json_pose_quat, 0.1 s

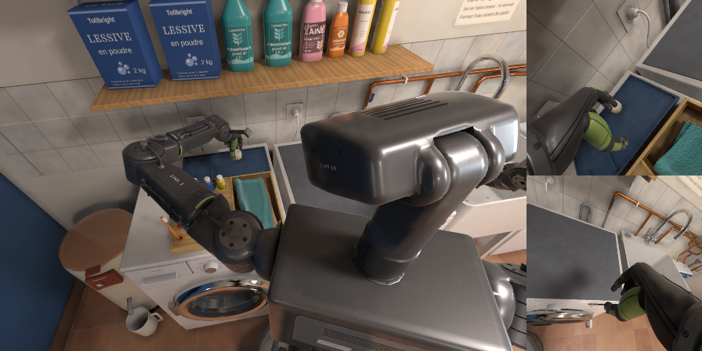R 426 -286 213, 0 18 -98, 100 1 1, 13, tips 15 27 125, 15 67 126, 6 44 74, -9 40 66, -21 39 60. L 558 443 124, -1 1 -100, -100 -6 1, 61, tips 15 -9 124, 24 -85 125, 6 -85 125, -10 -41 66, -22 -39 59. Base. Camera -166 101 788, 67 21 -72, 26 -96 -5
{"right": {"position": [0.426, -0.286, 0.213], "rotation": [0.060, -0.701, -0.708, -0.064], "gripper": 0.013, "thumb": [0.015, 0.027, 0.125], "index": [0.015, 0.067, 0.126], "middle": [0.006, 0.044, 0.074], "ring": [-0.009, 0.040, 0.066], "little": [-0.021, 0.039, 0.060]}, "left": {"position": [0.558, 0.443, 0.124], "rotation": [0.000, 0.729, -0.684, -0.008], "gripper": 0.061, "thumb": [0.015, -0.009, 0.124], "index": [0.024, -0.085, 0.125], "middle": [0.006, -0.085, 0.125], "ring": [-0.010, -0.041, 0.066], "little": [-0.022, -0.039, 0.059]}, "base": [0.000, 0.000, 0.000]}

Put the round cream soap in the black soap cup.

{"right": {"gripper": 0.012, "index": [0.015, 0.066, 0.126], "middle": [0.006, 0.043, 0.073], "little": [-0.021, 0.039, 0.059]}, "left": {"position": [0.590, 0.456, 0.114], "rotation": [-0.004, 0.729, -0.684, -0.007], "gripper": 0.064, "thumb": [0.015, -0.007, 0.124], "index": [0.024, -0.087, 0.125], "middle": [0.006, -0.087, 0.125], "ring": [-0.010, -0.041, 0.065], "little": [-0.022, -0.039, 0.060]}}
